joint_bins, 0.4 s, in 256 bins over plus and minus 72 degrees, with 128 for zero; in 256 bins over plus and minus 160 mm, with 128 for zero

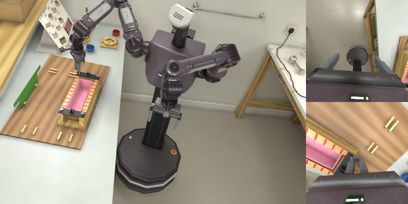R joints 47 147 -72 125 -61 23 -59, 128 -550 144, 0 0 -100, -66 -75 0, 14. L joints 143 5 -128 79 -74 57 153, 510 53 327, 0 0 -100, 0 -100 0, 110. Torso joints 729. Base. Camera 1394 86 1280, -72 -8 -69, -27 95 17

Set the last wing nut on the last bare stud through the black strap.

136 127 130 134 121 125 114 1 128 128 128 128 128 128 128 255 129 128 128 128
